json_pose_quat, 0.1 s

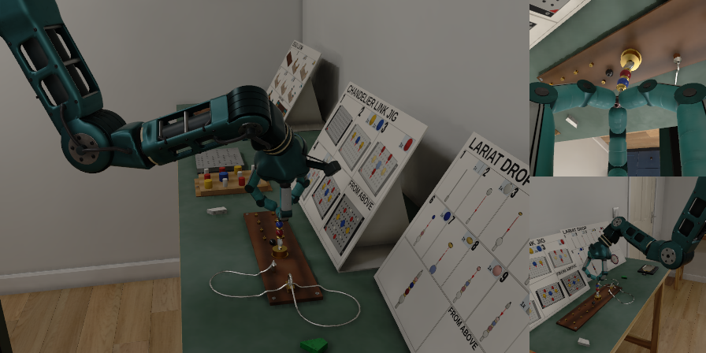R 505 -39 98, 1 25 -97, -87 -48 -13, 7, tips 0 -12 135, 9 5 136, -11 6 135. Camera 344 -913 505, 14 92 -35, 99 -16 -2
{"arm": {"position": [0.505, -0.039, 0.098], "rotation": [0.109, -0.859, 0.496, 0.060], "gripper": 0.007, "thumb": [0.000, -0.012, 0.135], "index": [0.009, 0.005, 0.136], "middle": [-0.011, 0.006, 0.135]}}

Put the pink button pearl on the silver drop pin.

{"arm": {"position": [0.505, -0.039, 0.096], "gripper": 0.000, "thumb": [0.000, -0.008, 0.133], "index": [0.004, 0.002, 0.132], "middle": [-0.006, 0.002, 0.131]}}
